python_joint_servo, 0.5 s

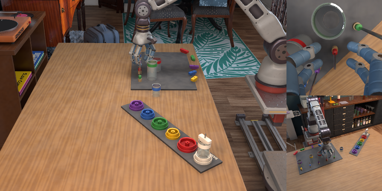R joints 2 36 83 0 61 -43, 936 -23 81, 0 -1 -100, 75 66 0, 48, tips 18 -32 146, 18 32 146, -18 32 147, -18 -32 146. Torso joints 344. Base. Camera 943 1577 772, -1 -88 -48, -100 0 1
arm.servo_j([0.034, 0.637, 1.446, -0.006, 1.057, -0.757])
arm.gripper.move(0.048)
arm.move_thumb(0.018, -0.032, 0.146)
arm.move_index(0.018, 0.032, 0.146)
arm.move_middle(-0.018, 0.032, 0.147)
arm.move_ring(-0.018, -0.032, 0.146)
torso.move(0.344)
base.move(0.000, 0.000, 0.000)

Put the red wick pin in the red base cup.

arm.servo_j([0.031, 0.647, 1.457, -0.006, 1.035, -0.754])
arm.gripper.move(0.032)
arm.move_thumb(0.018, -0.024, 0.146)
arm.move_index(0.018, 0.023, 0.146)
arm.move_middle(-0.018, 0.023, 0.147)
arm.move_ring(-0.018, -0.025, 0.146)
